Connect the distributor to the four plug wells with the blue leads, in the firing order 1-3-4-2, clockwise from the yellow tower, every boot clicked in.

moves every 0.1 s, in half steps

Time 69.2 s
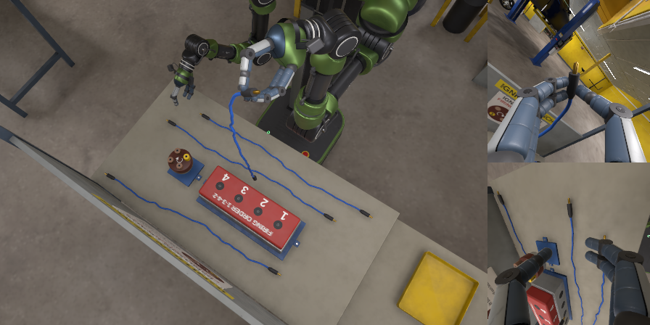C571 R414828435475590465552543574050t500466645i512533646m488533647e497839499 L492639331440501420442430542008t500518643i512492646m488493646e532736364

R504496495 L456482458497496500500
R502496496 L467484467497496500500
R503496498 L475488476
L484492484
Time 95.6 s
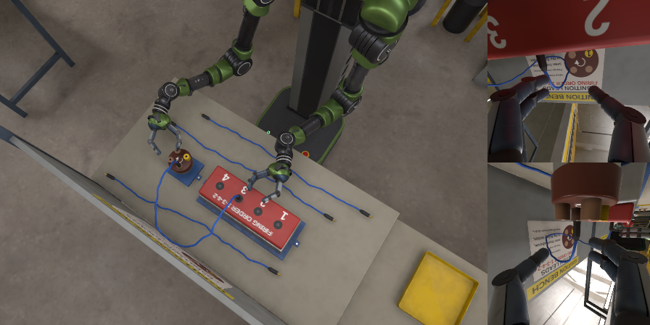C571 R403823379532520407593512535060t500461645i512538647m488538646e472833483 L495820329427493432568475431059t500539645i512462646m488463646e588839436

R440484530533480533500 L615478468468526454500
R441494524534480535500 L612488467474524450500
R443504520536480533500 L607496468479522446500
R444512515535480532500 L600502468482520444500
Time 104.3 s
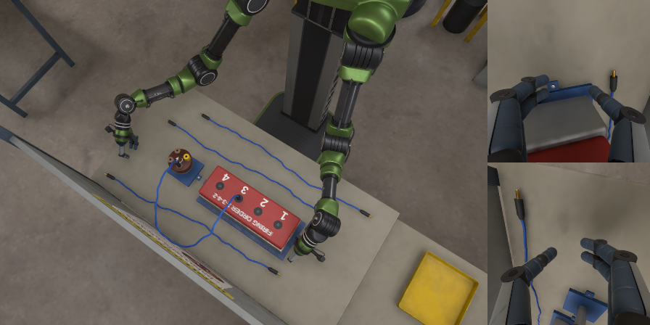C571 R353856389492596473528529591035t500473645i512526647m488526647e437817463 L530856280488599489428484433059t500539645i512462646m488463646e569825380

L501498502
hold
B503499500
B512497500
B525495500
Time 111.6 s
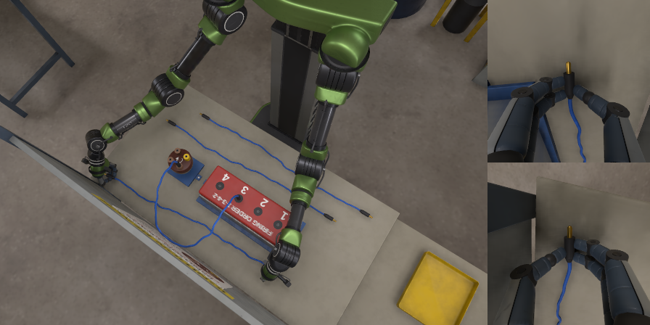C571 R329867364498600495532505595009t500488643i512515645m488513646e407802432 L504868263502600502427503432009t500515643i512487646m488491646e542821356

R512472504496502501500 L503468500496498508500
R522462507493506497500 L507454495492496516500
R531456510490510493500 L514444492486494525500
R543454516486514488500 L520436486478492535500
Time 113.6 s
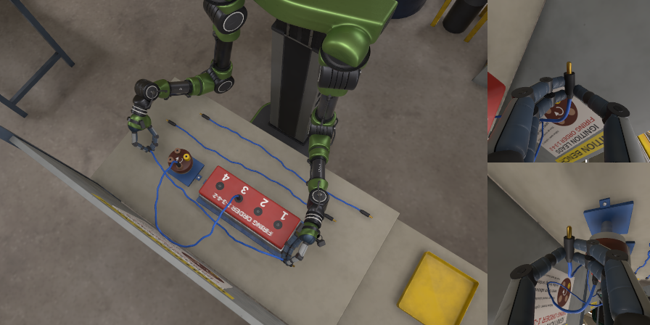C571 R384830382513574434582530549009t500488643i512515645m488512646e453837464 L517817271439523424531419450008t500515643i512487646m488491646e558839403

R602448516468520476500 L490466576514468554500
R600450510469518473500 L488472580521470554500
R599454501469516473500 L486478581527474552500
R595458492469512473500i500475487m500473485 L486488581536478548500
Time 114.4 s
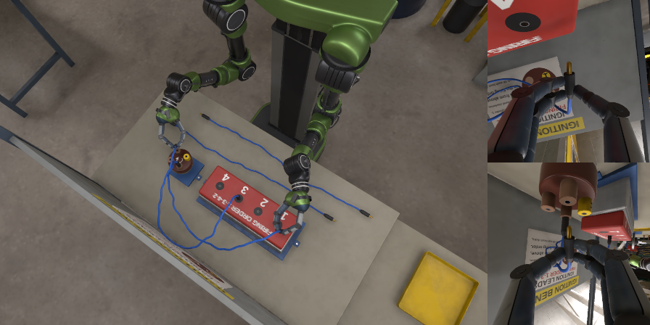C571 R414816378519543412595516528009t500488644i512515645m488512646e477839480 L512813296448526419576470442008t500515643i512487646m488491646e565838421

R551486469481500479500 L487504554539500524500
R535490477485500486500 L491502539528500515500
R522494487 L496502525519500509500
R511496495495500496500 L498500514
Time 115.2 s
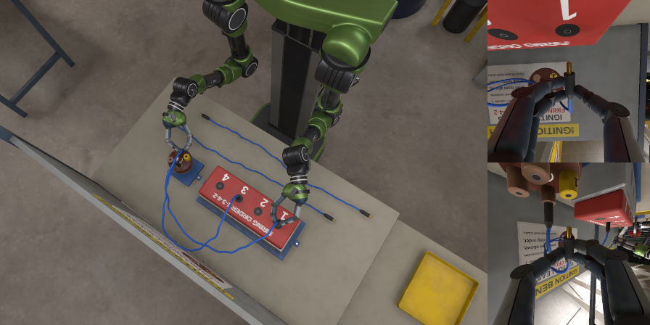C571 R420814374522533408596510526009t500487644i512514645m488512646e479838483 L510814303445534424578487438008t500515643i512487646m488491646e566838421

hold
hold
hold
hold
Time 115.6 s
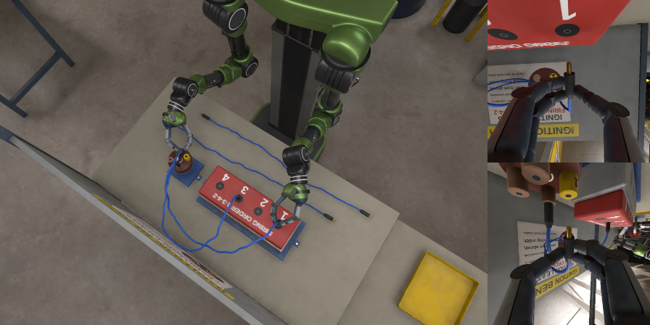C571 R420814374522533408596510526009t500487644i512514645m488512645e479838483 L510814303445534424578487438008t500515643i512487646m488491646e566838421

hold
hold
hold
hold
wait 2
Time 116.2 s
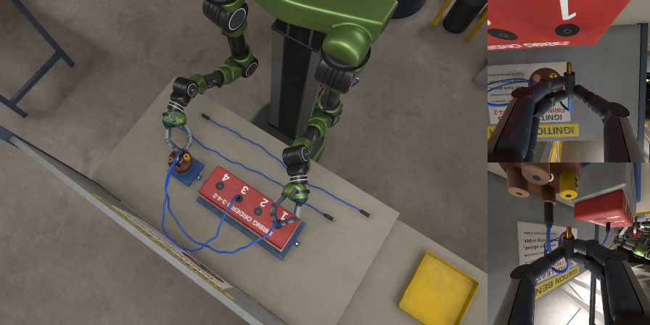C571 R420814374522533408596510526009t500487644i512514645m488511645e479838483 L510814303445534424578487439008t500515643i512487646m488491646e566838421

hold
hold
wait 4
Lt500474487
hold
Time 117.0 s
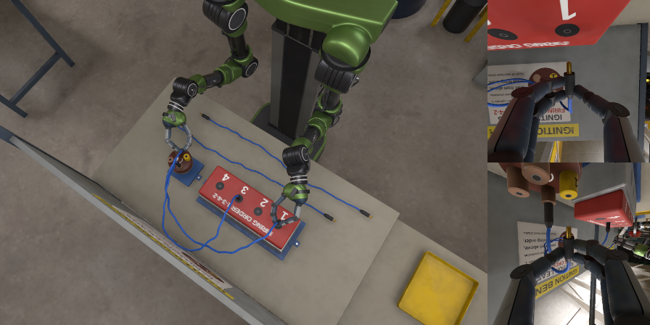C571 R420814374522533408596510526009t500487644i512514645m488511645e479838483 L510814303445534424578487439009t500515643i512487646m488491646e566838421

hold
hold
hold
hold
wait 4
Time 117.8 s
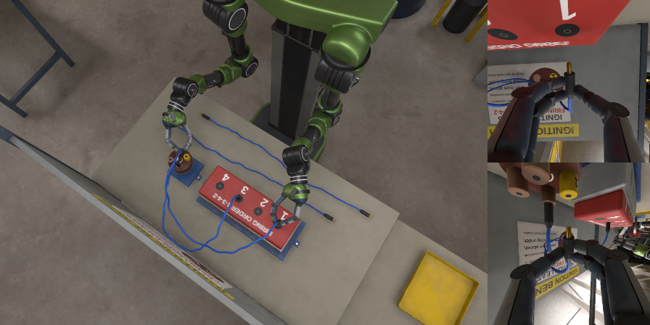C571 R420814374522533408596510526009t500486644i512514645m488511645e479838483 L510814303445534424578487439009t500515643i512487646m488491646e566838421

hold
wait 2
Li500524487m500528483
hold
hold
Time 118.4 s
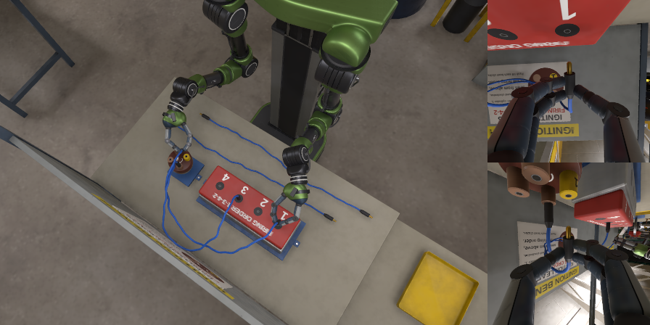C571 R420814374522533408596510526009t500486644i512514645m488511645e479838483 L510814303445534424578487439009t500515644i512488645m488491646e566838421

hold
hold
hold
hold
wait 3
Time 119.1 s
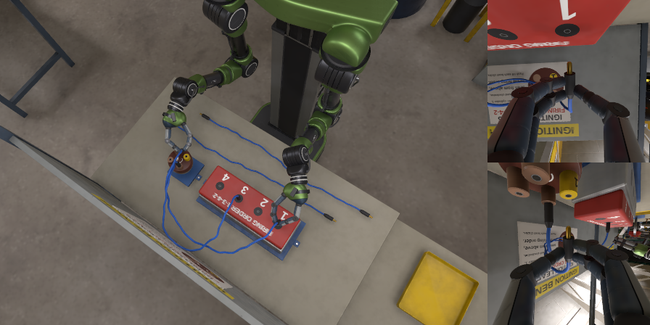C571 R420814374522533408596510526009t500486645i512514645m488511645e479838483 L510814303445534424578487439009t500515644i512488645m488491646e566838421

hold
hold
hold
hold
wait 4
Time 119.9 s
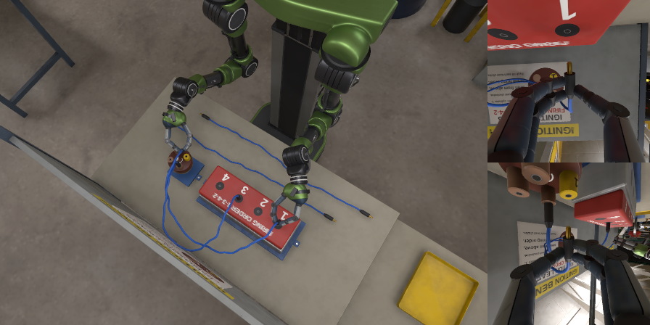C571 R420814374522533408596510526009t500486645i512513645m488511645e479838483 L510814303445534424578487439009t500515644i512488645m488491646e566838421

Rt500527485i500477489m500474485
hold
hold
hold
hold
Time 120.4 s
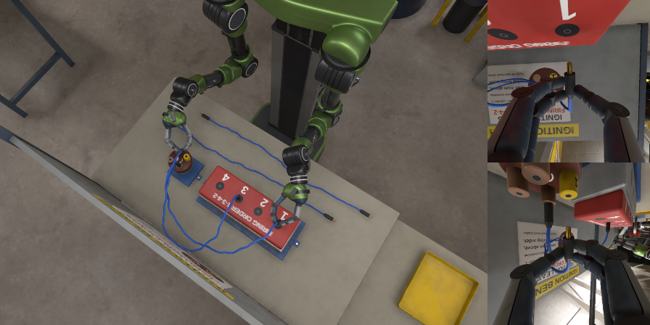C571 R420814374522533408596510526009t500486644i512513645m488511645e479838483 L510814303445534424578487439009t500515644i512488645m488491646e566838421

hold
hold
hold
hold
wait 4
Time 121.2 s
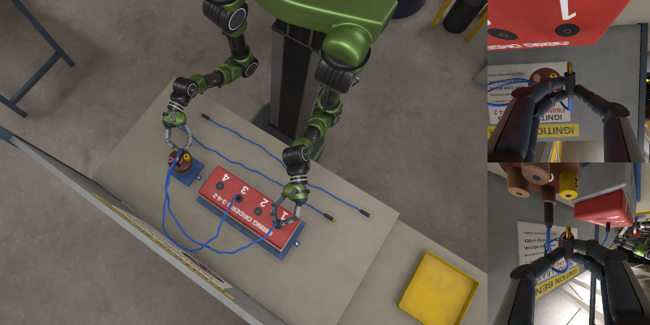C571 R420814374522533408596510526009t500486645i512513645m488511645e479838483 L510814303445534424578487439009t500515644i512488645m488491646e566838421

hold
hold
hold
hold
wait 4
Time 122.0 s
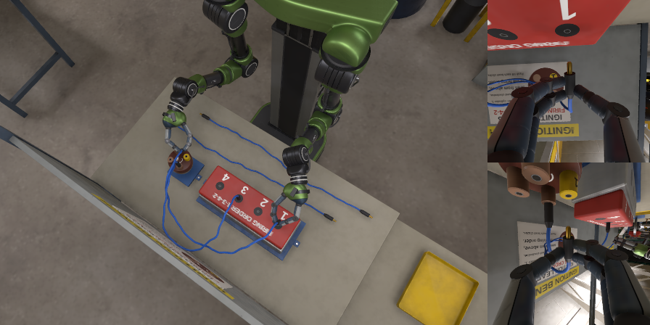C571 R420814374522533408596510526009t500486645i512513645m488511645e479838483 L510814303445534424578487439009t500515644i512488645m488491646e566838421

Lt500474487i500523488m500528482
hold
hold
hold
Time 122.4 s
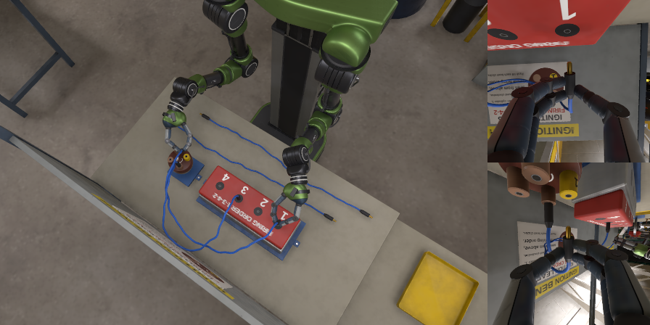C571 R420814374522533408596510526009t500486645i512513645m488511645e479838483 L510814303445534424578487439009t500515644i512488645m488492646e566838421

hold
hold
hold
hold
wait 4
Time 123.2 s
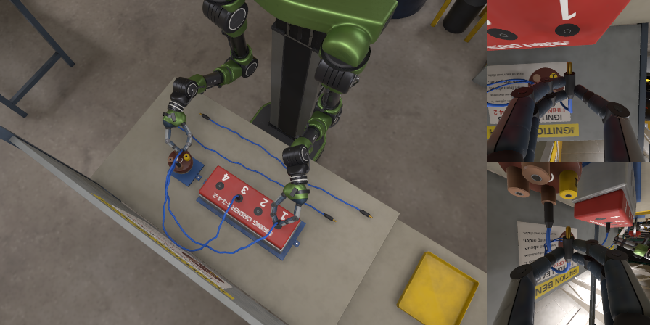C571 R420814374522533408596510526009t500486645i512513645m488511645e479838483 L510814303445534424578487439009t500515644i512488645m488492646e566838421

hold
hold
hold
hold
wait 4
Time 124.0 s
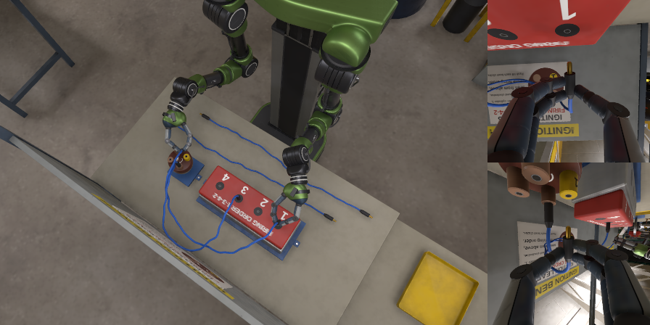C571 R420814374522533408596510526009t500486645i512513645m488511645e479838483 L510814303445534424578487439009t500515644i512488645m488492646e566838421

hold
hold
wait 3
R501500502497500500500 L501500502497500502500
R500508503489500498500 L502506503490500507500
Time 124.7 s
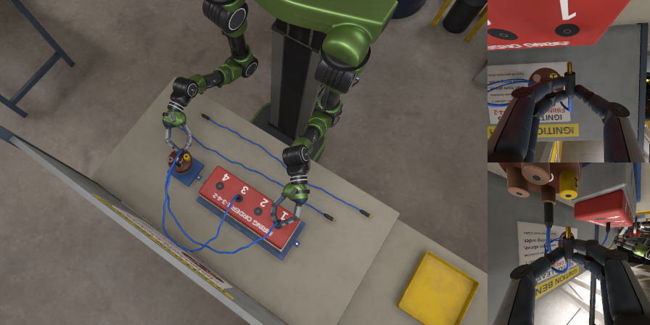C571 R420814374522533408596510526009t500486645i512513645m488511645e479838483 L510814303445534423578487439009t500515644i512488645m488492646e567838421

R501516504479500495500 L503516505483500514500
R502526506470500492500 L505526507475500520500
R500530507463500489500 L506532508470500524500
R499534506463500489500 L503534508469500525500
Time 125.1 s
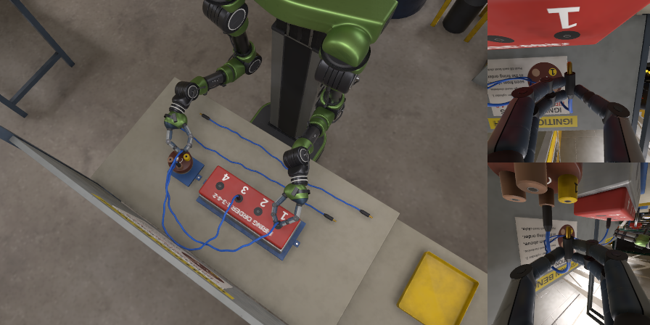C571 R420818374523519405596510526009t500486645i512513645m488511645e484837487 L511817303443520420579487441009t500515644i512488645m488492645e571837428

R497532507466500490500 L501532509470500524500
R496526505471502491500 L500526507477502519500
R496520505478502493500 L499520506482502516500
R498514504 L501514504
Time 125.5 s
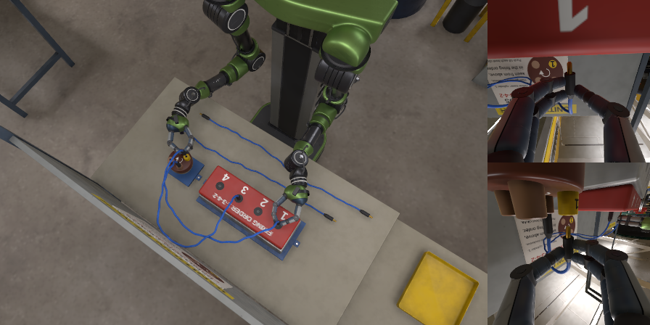C571 R420822375524501403597509524009t500486645i512513645m488511645e488836490 L511821304442501419581488442009t500516644i512488645m488492645e573835433

R500512503 L501512502
R501512502497500500500 L501510502
R501512502 L501512502
R501512502 L501512502
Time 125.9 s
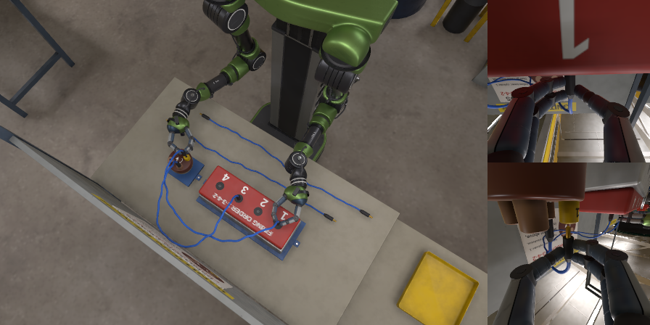C571 R419824375523498403597509523009t500486645i512513645m488511645e488836490 L511824304442498419581488442009t500516644i512488645m488492645e574835433

R501514502 L501514502
R501514502 L501516502
R501516502 L501516502
R501512502 L501512502
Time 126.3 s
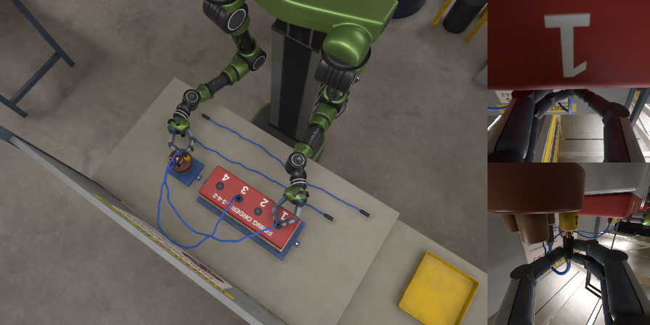C571 R420826375523498403597509523009t500486645i512513645m488511645e488836490 L511826304442498419581488442009t500516644i512488645m488492645e574835433

hold
hold
hold
hold
